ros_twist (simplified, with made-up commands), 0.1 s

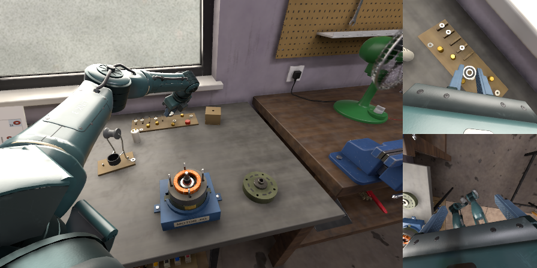R 351 -261 233, 1 0 -100, -37 -93 0, 110. L 598 544 65, 7 59 -81, 99 -11 1, 28. Base. Camera 101 48 474, 66 44 -61, 55 -83 0

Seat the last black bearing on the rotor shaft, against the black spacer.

right_twist: {linear: {x: 0.000, y: 0.000, z: 0.000}, angular: {x: 0.00, y: 0.00, z: 0.00}}
right_gripper: {position: 0.110}
left_twist: {linear: {x: -0.099, y: -0.140, z: 0.021}, angular: {x: 0.03, y: -0.01, z: 0.68}}
left_gripper: {position: 0.000}
cmd_vel: {linear: {x: 0.000, y: 0.000}, angular: {z: 0.00}}
